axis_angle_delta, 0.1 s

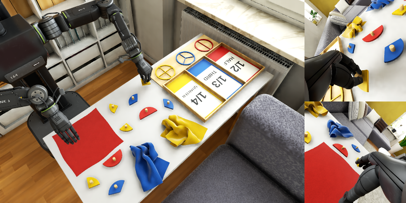R 568 -17 130, 0 0 -100, 100 0 0, 81, tips 13 -10 103, 18 89 104, 3 90 105, -11 90 102, -24 88 86. L 524 432 53, 0 0 -100, -100 -3 0, 4, tips 13 -29 105, 20 -46 105, 6 -47 106, -8 -35 48, -18 -35 43. Base. Camera 1140 -32 926, -45 37 -81, 68 73 -5

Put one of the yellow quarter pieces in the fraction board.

right position: 0.0 0.0 0.0; rotation: 0.42 -0.91 -0.02 0.1
left position: -0.3 4.2 0.8; rotation: -0.01 0.01 1.00 8.3; gripper: 0.0; thumb: 0.0 -1.0 -0.3; index: -0.1 0.3 -0.1; middle: 0.0 0.7 -0.3; ring: 0.0 0.0 0.0; little: 0.0 0.0 0.1
